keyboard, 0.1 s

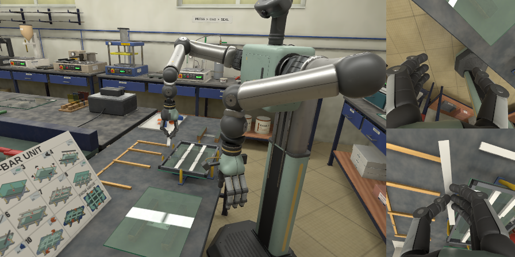R -109 490 1181, 0 100 0, 100 0 5, 0, tips 0 -9 145, 23 7 147, 0 7 146, -23 7 147. L 125 466 646, 1 100 0, -30 1 95, 89, tips 0 54 145, 23 -52 147, 0 -53 147, -23 -52 147. Base. Camera 1456, 1 36 93, 100 -3 0

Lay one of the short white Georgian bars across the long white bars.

R> d18 r3 s14 q9
